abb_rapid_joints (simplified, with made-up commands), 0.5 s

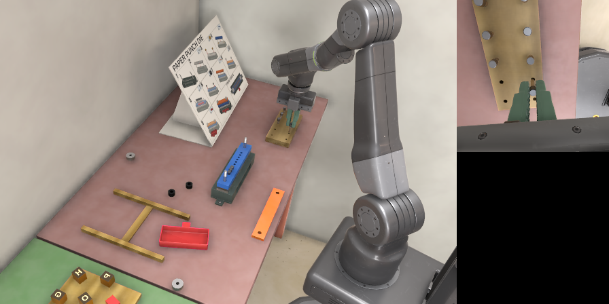R joints 29 38 86 0 55 -133, 460 -302 62, 0 0 -100, -97 -23 0, 8. Torso joints 383. Base. Camera 18 801 908, 40 -65 -65, -82 -57 7
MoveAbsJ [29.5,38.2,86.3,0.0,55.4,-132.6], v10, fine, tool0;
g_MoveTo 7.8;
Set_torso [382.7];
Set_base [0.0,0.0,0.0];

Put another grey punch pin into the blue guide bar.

MoveAbsJ [22.1,31.1,89.5,0.1,59.3,-125.2], v200, fine, tool0;
g_MoveTo 0.0;
Set_base [-0.1,-0.1,0.0];
